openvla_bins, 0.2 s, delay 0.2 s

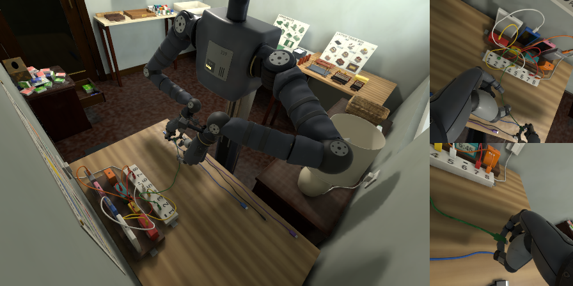R -217 -13 1091, -11 75 66, -93 15 -34, 2, tips 18 34 106, 18 57 107, 7 44 64, -10 41 58, -21 40 52. L -128 28 747, -57 -8 82, 17 -99 1, 15, tips 15 -26 124, 15 -68 126, 6 -43 74, -10 -40 66, -22 -39 60. Base. Camera 856, 12 -68 -72

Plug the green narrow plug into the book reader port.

129 138 91 101 134 134 0 128 128 128 128 128 128 128 128 128 128 128 128 127 129 127 123 126 132 128 128 128 39 128 128 128 128 128 128 128 128 128 128 128 128 128 128 128 128 128 128
